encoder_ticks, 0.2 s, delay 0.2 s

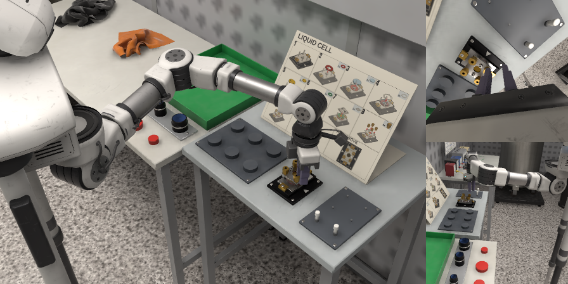R joints -36 97 91 96 83 89 140, 760 -110 90, 0 0 -100, -34 -94 0, 24. Torso joints 591. Base. Camera 188 -878 1006, 30 70 -64, 91 -42 -4
1636,3156,3079,3141,2990,3058,3645,24,591,0,0,2048

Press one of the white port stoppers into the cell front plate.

1741,3164,3102,3102,2980,3041,3234,24,591,0,0,2048
